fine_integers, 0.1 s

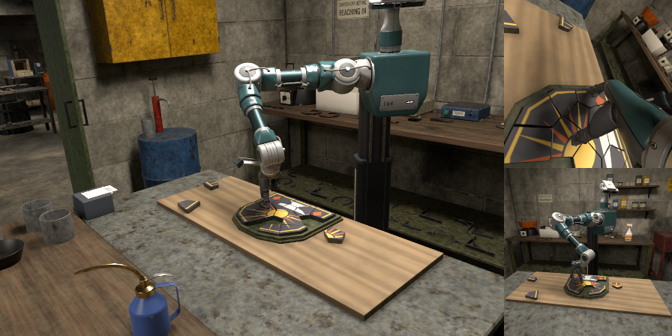R 212 -474 68, 2 1 -100, -100 -2 -2, 95, tips 15 -8 124, 24 102 126, 6 102 125, -10 40 66, -22 40 59. Base. Camera 1536 -539 636, -95 2 -32, 4 100 -6
21238,-47431,6781,-22299,21902,-113,9490,1506,-825,12419,2404,10160,12571,644,10172,12530,-984,4003,6580,-2179,4001,5899,0,0,0

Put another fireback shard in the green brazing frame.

18195,-49682,8222,-21177,22997,-93,9487,1514,-858,12367,2397,10159,12589,637,10205,12521,-985,4004,6585,-2079,3901,5966,0,0,2
